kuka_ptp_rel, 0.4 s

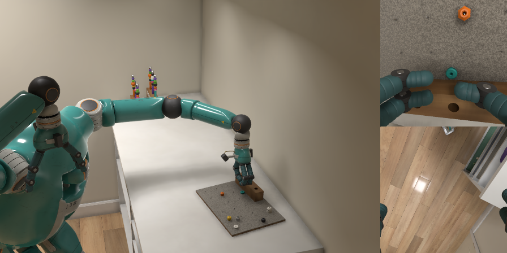R joints 170 100 -91 121 140 -116 4, 279 -284 1166, -1 0 -100, 47 88 0, 126, tips 0 -75 146, 12 74 147, -12 74 147. L joints 102 60 -70 56 -82 80 143, 673 300 858, 10 -16 -98, -56 80 -19, 20, tips 0 19 129, 12 -18 131, -12 -18 131. Torso joints 393. Base. Camera 895 -1118 1772, -26 86 -43, 96 29 0

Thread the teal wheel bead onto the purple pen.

R: PTP_REL {A1 -0.04, A2 -0.01, A3 -0.03, A4 -0.03, A5 -0.05, A6 0.01, A7 -0.06}
L: PTP_REL {A1 -0.63, A2 -0.18, A3 0.01, A4 0.00, A5 0.01, A6 -0.76, A7 0.17}
L: GRIP(20.2)
